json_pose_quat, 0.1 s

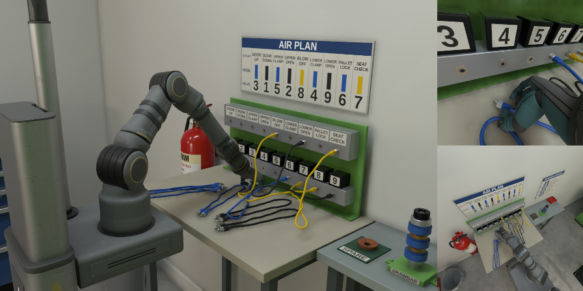R 592 103 858, 27 48 -83, 67 -72 -20, 14, tips 14 21 91, 14 58 92, 5 37 62. Base. Camera -359 -955 1426, 58 76 -28, 80 -60 0
{"arm": {"position": [0.592, 0.103, 0.858], "rotation": [0.190, -0.901, -0.325, -0.217], "gripper": 0.014, "thumb": [0.014, 0.021, 0.091], "index": [0.014, 0.058, 0.092], "middle": [0.005, 0.037, 0.062]}, "base": [0.000, 0.000, 0.000]}

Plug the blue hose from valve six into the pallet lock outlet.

{"arm": {"position": [0.592, 0.103, 0.850], "rotation": [0.193, -0.900, -0.325, -0.216]}}
